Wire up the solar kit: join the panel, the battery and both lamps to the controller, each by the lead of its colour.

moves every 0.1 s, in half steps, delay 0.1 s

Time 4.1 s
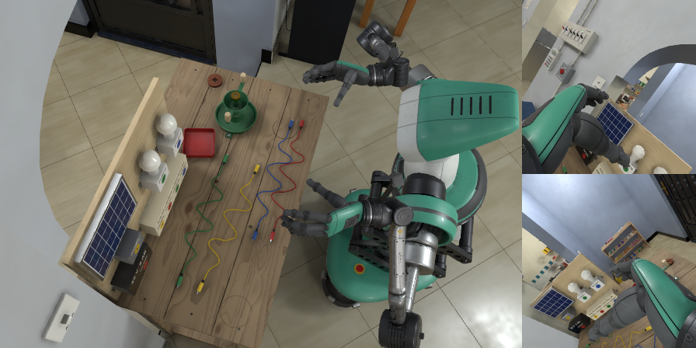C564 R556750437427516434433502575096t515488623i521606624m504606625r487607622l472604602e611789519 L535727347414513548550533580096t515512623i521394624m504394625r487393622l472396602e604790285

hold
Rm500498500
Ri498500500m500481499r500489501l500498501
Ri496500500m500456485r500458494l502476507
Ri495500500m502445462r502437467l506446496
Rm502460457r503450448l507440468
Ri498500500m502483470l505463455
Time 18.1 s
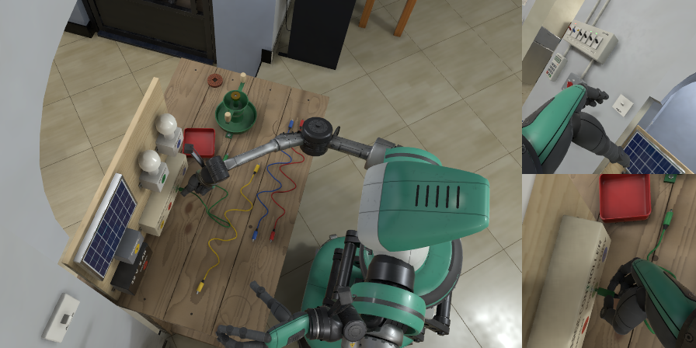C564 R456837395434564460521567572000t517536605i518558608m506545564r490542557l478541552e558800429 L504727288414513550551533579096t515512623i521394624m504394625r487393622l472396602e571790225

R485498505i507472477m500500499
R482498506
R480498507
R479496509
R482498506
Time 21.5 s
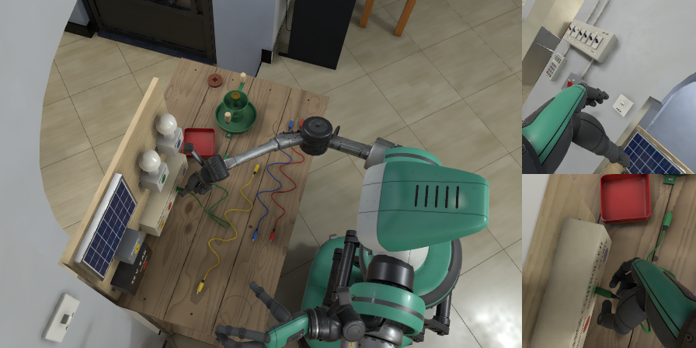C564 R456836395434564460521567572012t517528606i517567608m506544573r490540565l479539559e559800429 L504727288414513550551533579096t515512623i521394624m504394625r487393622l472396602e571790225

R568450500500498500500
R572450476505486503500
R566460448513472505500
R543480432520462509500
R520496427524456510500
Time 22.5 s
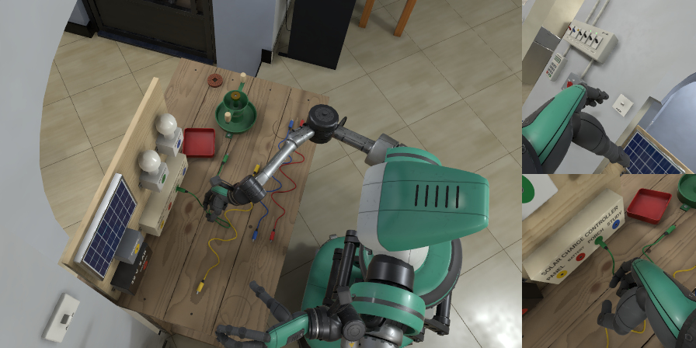C564 R476827371451569447469543585012t517527606i517567608m506543574r490541566l478539560e563796438 L504727288414513550551533579096t515512623i521394624m504394625r487393622l472396602e571790225

R507506430524452512500
R507506430523454514500
R507504428523454514500
R507504428524454512500
R505506427524454512500
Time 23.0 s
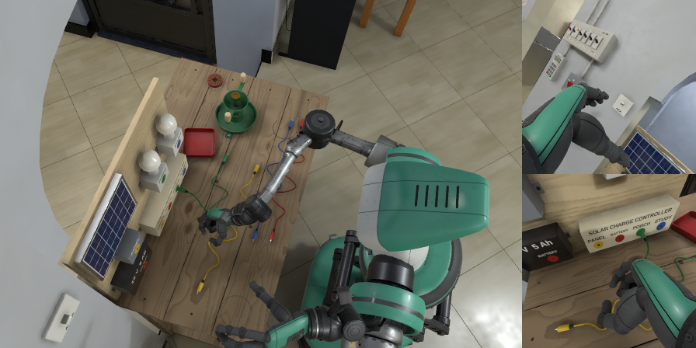C564 R478828352467577445432520570012t517527606i517567608m506543574r490541566l478539560e559794432 L504727288414513550551533579096t515512623i521394624m504394625r487393622l472396602e571790225

R505506427524454512500
R505512429524456512500
R499532434518464511500
R496554441513474507500
R491558459505486503500
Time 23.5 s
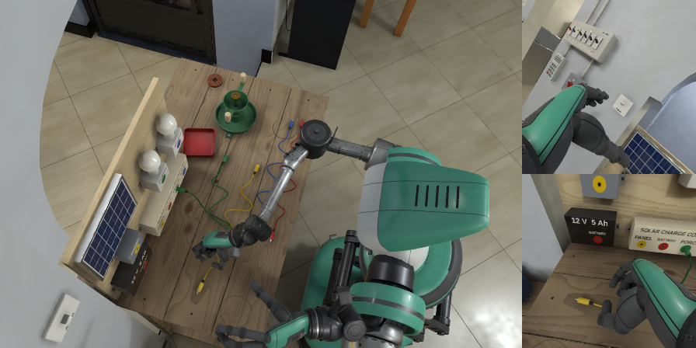C564 R479834334479584451409502542012t517528606i517567608m506543574r490541566l478539560e556793422 L504727288414513550551533579096t515512623i521394624m504394625r487393622l472396602e571790225

R492546475501496502500
R496526491
hold
hold
hold
R488510489
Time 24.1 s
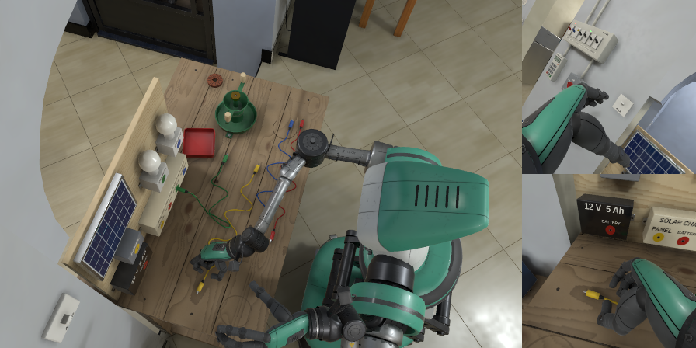C564 R478842330479585451408500539012t517527606i517567608m506543574r490541566l478539560e554798417 L504727288414513550551533579096t515512623i521394624m504394625r487393622l472396602e571790225

R477524476
R474536471
R479540476
R489540487
R497534495
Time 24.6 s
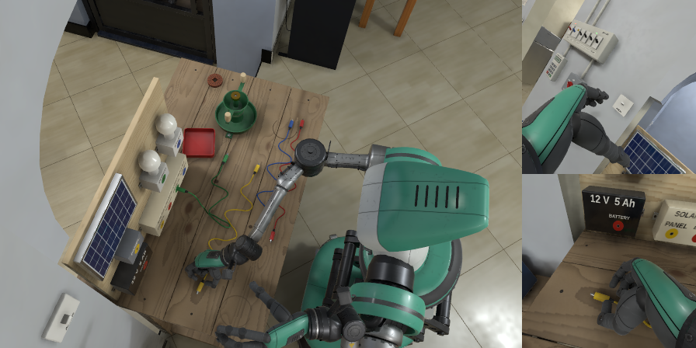C564 R473849325480585451408500539012t517528606i517567608m506543574r490541566l478539560e553801410 L504727288414513550551533579096t515512623i521394624m504394625r487393622l472396602e571790225

R500518500
hold
hold
Rt500500501
Rt500502501i500497500
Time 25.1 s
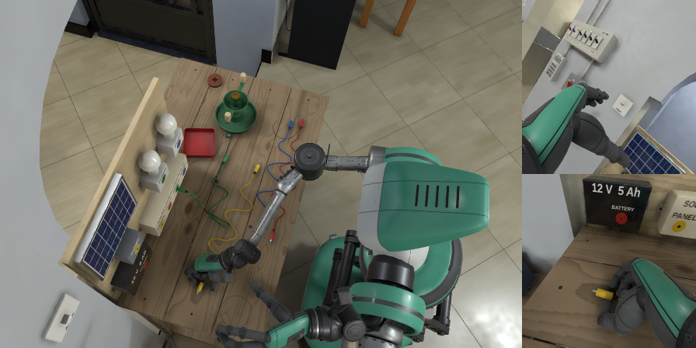C564 R472853324479585451408500539012t517528606i517567608m506543574r490541566l478539560e553803408 L504727288414513550551533579096t515512623i521394624m504394625r487393622l472396602e571790225

Rt500505500i500495500
hold
Ri501495500
R500502500i501495500
Rt500501500i501495500
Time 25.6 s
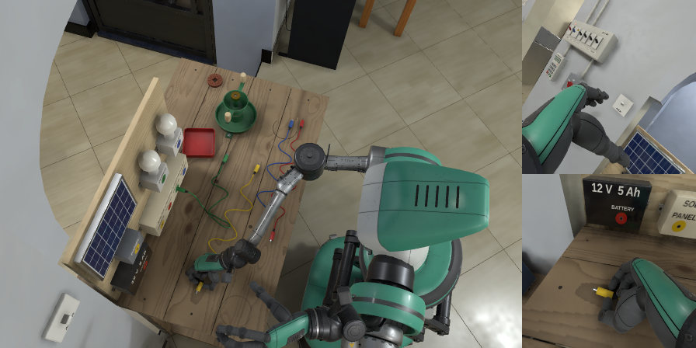C564 R472853324479585451408500539005t518532606i518561608m506543574r490541566l478539560e553803408 L504727288414513550551533579096t515512623i521394624m504394625r487393622l472396602e571790225

Rt499502500i500495500
Rt500499500i500499500
Rt500503499i500496498m500500499r500500499l500500499
Rt500507497i501494496m500500497r500500497l501500497
Rt500508497i501492496
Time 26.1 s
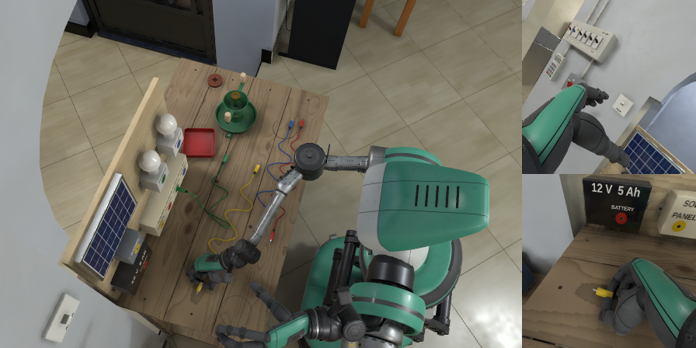C564 R472853324479585451408500539002t518533606i519557607m506543573r490541565l478539559e553803408 L504727288414513550551533579096t515512623i521394624m504394625r487393622l472396602e571790225

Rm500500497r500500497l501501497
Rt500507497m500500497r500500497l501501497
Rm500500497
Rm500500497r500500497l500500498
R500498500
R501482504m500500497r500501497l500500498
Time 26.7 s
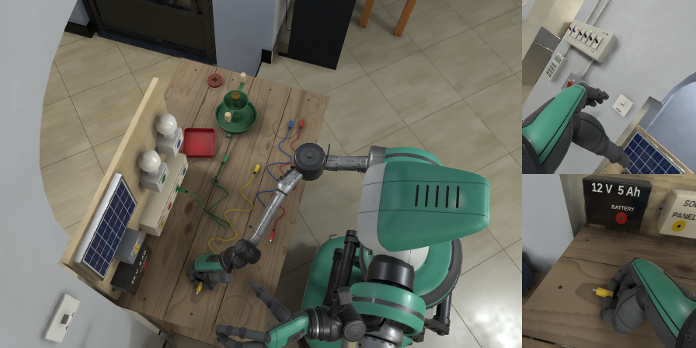C564 R472853324479585451408500539001t518534606i519557607m507544568r490540560l479540554e553803408 L504727288414513550551533579096t515512623i521394624m504394625r487393622l472396602e571790225

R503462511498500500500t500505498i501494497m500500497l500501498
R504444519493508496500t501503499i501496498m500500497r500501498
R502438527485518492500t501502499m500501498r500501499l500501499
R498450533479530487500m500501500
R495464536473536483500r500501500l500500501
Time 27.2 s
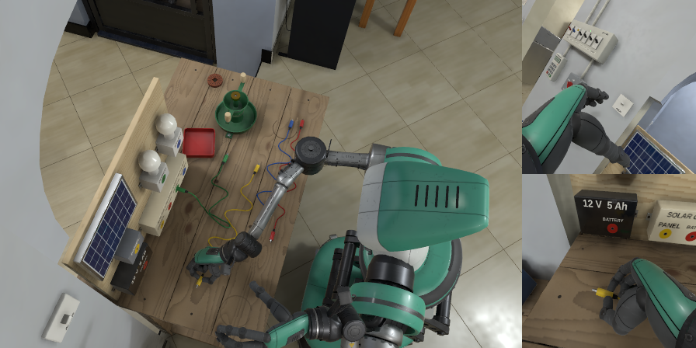C564 R473843328478583448410504544001t518534606i519557608m507544564r490542557l478541552e554799412 L504727288414513550551533579096t515512623i521394624m504394625r487393622l472396602e571790225

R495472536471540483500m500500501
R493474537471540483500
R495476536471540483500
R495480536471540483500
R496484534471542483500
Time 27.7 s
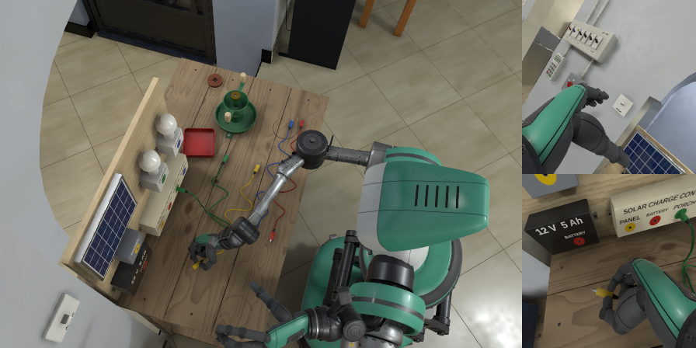C564 R471835336470572438433530568001t518534606i519557608m507544564r490542557l478541553e554799417 L504727288414513550551533579096t515512623i521394624m504394625r487393622l472396602e571790225

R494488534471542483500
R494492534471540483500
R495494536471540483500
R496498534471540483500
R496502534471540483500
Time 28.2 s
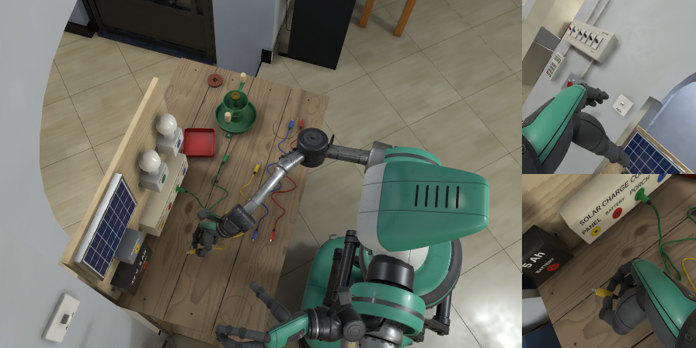C564 R469832345456561434467557575001t518534606i519557608m507544564r490542557l478541553e555801420 L504727288414513550551533579096t515512623i521394624m504394625r487393622l472396602e571790225

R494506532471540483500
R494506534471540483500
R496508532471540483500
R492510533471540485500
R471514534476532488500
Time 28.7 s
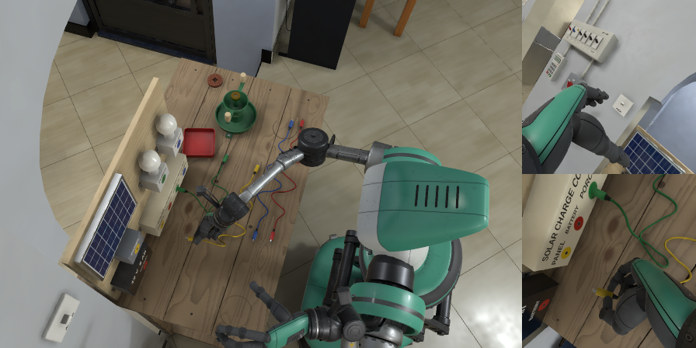C564 R467833354441552438503578562001t518534606i519557608m507544564r490542557l478541553e556805422 L504727288414513550551533579096t515512623i521394624m504394625r487393622l472396602e571790225

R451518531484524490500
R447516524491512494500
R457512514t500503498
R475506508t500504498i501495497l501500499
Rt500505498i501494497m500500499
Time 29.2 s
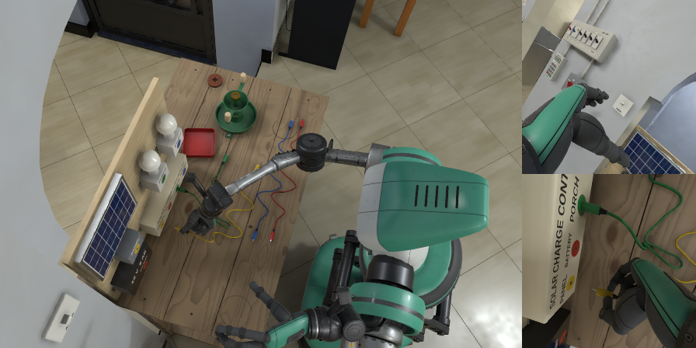C564 R457837361434549443520585549001t518534606i519557608m507544564r490542557l478541553e555805417 L504727288414513550551533579096t515512623i521394624m504394625r487393622l472396602e571790225

Rt500502499i500496498l500501499
hold
Rm500500501l500500501
R498498500
R489498503501502502500
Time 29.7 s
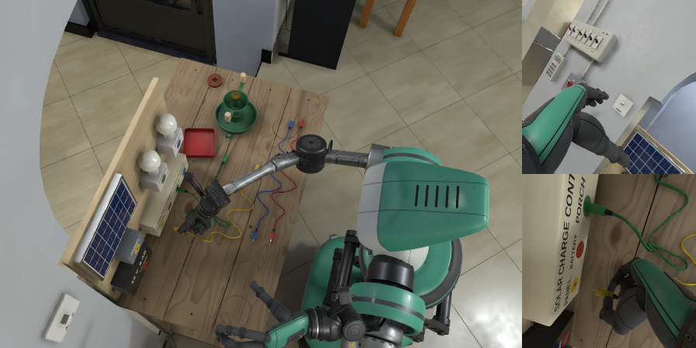C564 R456837361434549443519585550001t518534606i518557608m507544564r490543557l478542552e555805416 L504727288414513550551533579096t515512623i521394624m504394625r487393622l472396602e571790225

R478500507501502504500
R471502508
R474500506501502502500
R478498505
R484498506e497486485
